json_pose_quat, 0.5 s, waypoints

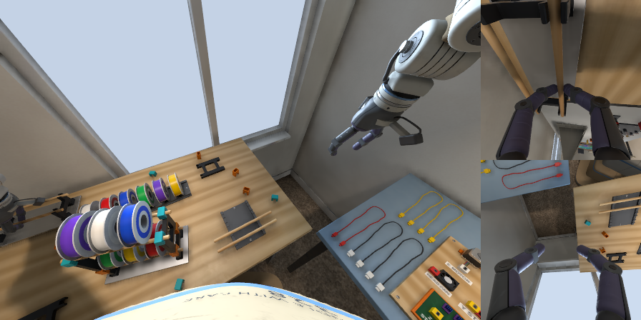R 417 -270 1107, 17 0 -99, -28 96 -5, 52, tips 0 -34 146, 0 34 147. L 285 768 851, -6 42 -91, -89 -43 -14, 7, tips 0 11 146, 0 -12 147. Base. Camera 98 5 1404, 67 2 -74, 3 -100 0
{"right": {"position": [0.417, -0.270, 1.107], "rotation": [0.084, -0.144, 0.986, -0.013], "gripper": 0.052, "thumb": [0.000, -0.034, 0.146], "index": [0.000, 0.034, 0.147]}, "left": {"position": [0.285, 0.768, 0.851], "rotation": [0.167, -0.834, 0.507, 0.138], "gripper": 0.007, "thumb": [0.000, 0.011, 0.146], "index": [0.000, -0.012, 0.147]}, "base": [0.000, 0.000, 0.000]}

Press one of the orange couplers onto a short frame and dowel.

{"right": {"rotation": [0.084, -0.144, 0.986, -0.012]}, "left": {"position": [0.287, 0.759, 0.875], "rotation": [0.165, -0.824, 0.524, 0.139], "gripper": 0.052, "thumb": [0.000, 0.034, 0.146], "index": [0.000, -0.034, 0.147]}, "base": [0.000, 0.000, -0.001]}
